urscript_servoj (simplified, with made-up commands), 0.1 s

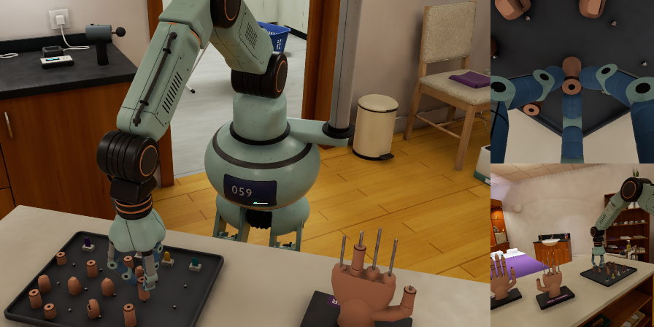R joints 8 39 84 1 50 -116, 557 -79 62, 0 0 -100, -29 96 0, 14, tips 0 -15 146, 13 8 146, -12 7 146. Torso joints 285. Base. Camera 1192 267 684, -85 -21 -48, -25 97 1
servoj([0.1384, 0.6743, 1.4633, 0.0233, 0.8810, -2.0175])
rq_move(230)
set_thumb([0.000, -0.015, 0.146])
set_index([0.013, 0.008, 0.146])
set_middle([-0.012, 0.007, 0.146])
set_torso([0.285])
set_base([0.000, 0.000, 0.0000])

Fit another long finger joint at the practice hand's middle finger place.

servoj([0.1143, 0.6166, 1.4548, 0.0182, 0.9477, -1.9897])
rq_move(255)
set_thumb([0.000, -0.008, 0.143])
set_index([0.005, 0.003, 0.142])
set_middle([-0.004, 0.001, 0.141])
